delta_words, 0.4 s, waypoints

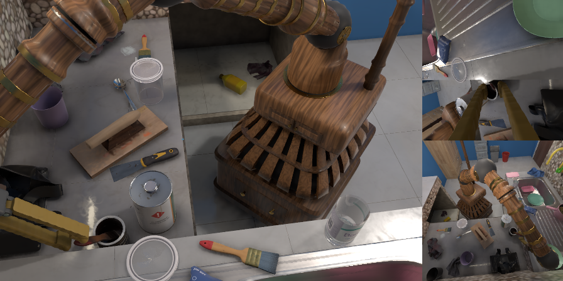R -316 853 388, 53 84 8, -84 54 -10, 34. Camera 1701, 0 79 62, 100 0 0

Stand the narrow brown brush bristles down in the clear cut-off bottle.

R right 13 down 22 away 3 tipaway 1 cw 1 tipleft 1 close 18
